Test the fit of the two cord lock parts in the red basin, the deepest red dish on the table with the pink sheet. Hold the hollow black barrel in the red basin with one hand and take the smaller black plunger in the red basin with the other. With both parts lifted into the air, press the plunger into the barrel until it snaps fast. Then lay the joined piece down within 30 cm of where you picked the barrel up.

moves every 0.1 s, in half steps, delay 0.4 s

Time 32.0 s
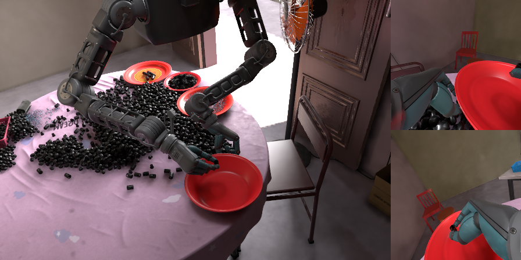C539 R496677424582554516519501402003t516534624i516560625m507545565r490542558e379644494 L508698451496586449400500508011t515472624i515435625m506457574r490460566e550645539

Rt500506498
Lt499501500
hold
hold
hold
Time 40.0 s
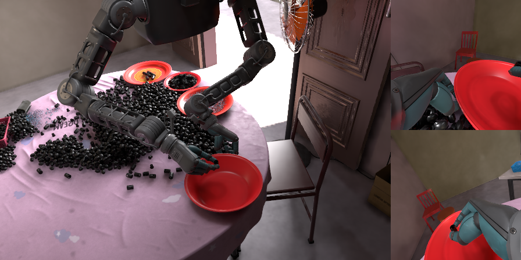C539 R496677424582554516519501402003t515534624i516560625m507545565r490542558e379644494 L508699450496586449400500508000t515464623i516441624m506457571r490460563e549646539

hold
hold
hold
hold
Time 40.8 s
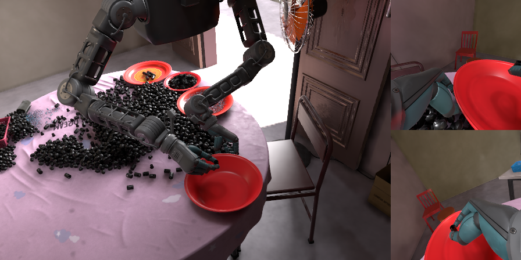C539 R496677424582554516519501402003t515534624i516560625m507545565r490542558e379644494 L508699450496586449400500508009t514471624i515436626m506457574r490460566e549646539

hold
hold
L501496502t501503500i500497500
L501492502
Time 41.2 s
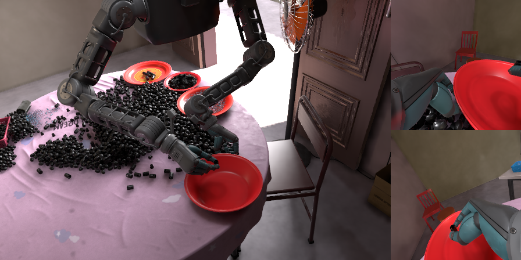C539 R496677424582554516519501402003t515534624i516560625m507545565r490542558e379644494 L508699450496586449400500508009t514471624i515436626m506457574r490460566e549646539

L501484506
L501478511t500501500
L501472517
L501470522
L502474523494504501500
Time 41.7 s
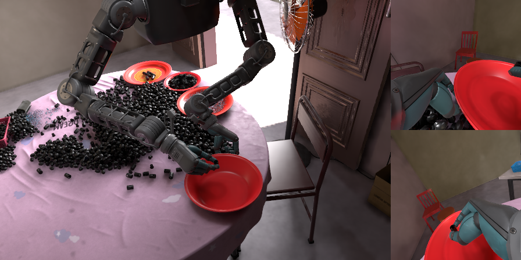C539 R496677424582554516519501402003t515534624i516560625m507545565r490542558e379644494 L508698450496586449400500508013t515473624i515434626m506457574r490460566e549645539

L501482522483508501500e538502520
L503490525478512501500
L503490525479512503500
L502490523481510502500
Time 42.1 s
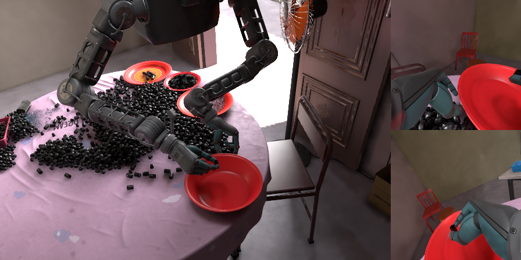C539 R496677424582554516519501402003t515534624i516560625m507545565r490542558e379644494 L508693453496586449400500508014t515474624i515433626m506457574r490460566e552646540

L500492518484508503500
L500494513487506501500
L502496508492504502500e510508517
Le503508512
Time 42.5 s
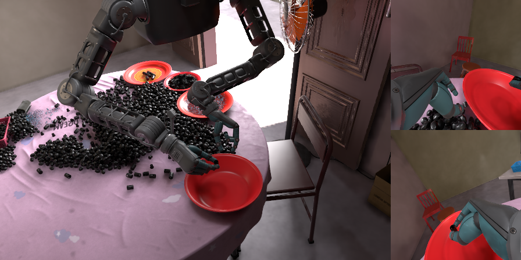C539 R496677424582554517519501402003t515534624i516560625m507545565r490542558e379644494 L508690457491580440401500514014t515474624i515433626m506457574r490460566e560646545

hold
hold
hold
L500502496502498499500
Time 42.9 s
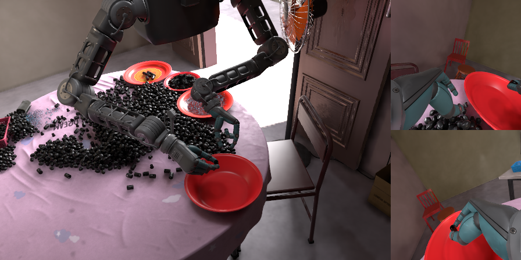C539 R496677424582554516519501402003t515534624i516560625m507545565r490542558e379644494 L508688460487573433402500519014t515474624i515433626m506457574r490460566e564647549

L499506489504496498500
L498512481508492498500
L498520472513490499500
L498526463514486498500
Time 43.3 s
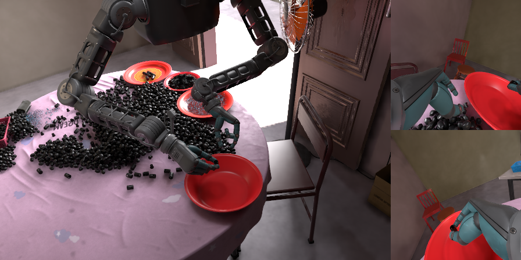C539 R496677424582554516519501402003t515534624i516560625m507545565r490542558e379644494 L509688461486572432402500520014t515474624i515433626m506457574r490460566e564648550

L499530461514486498500
L499530470
L500528480504496500500
L501522488
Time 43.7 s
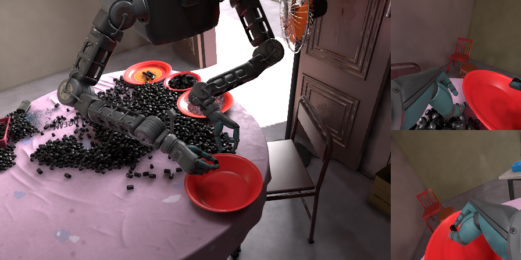C539 R496677424582554516519501402003t515534624i516560625m507545565r490542558e379645494 L509691456491577436401500514014t515474624i515433626m506457574r490460566e559648547

L500516491
L498510492
L498506496
L499504498
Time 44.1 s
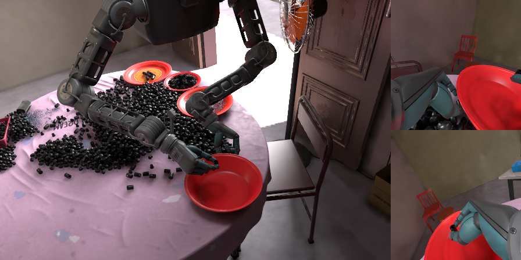C539 R496677424582554516519501402003t515534624i516560625m507545565r490542558e379645494 L508697451495580440400500509014t515474624i515433626m506457574r490460566e551648543

hold
L500502500
hold
hold
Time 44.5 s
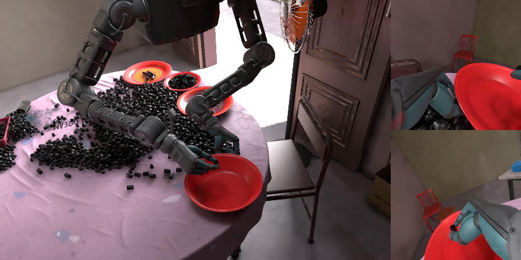C539 R496677424582554516519501402003t515534624i516560625m507545565r490542558e379645494 L508699449495580440400500508014t515474624i515433626m506457574r490460566e549648542

hold
hold
hold
hold
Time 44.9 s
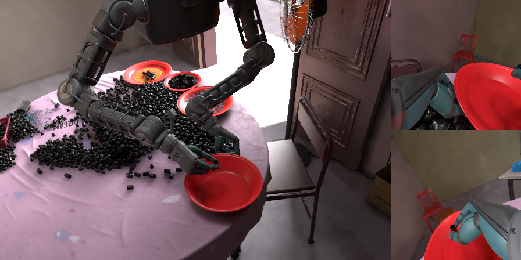C539 R496677424582554516519501402003t515534624i516560625m507545565r490542558e379645494 L508700449495580440400500508014t515474624i515433626m506457574r490460566e549648542

hold
hold
hold
hold
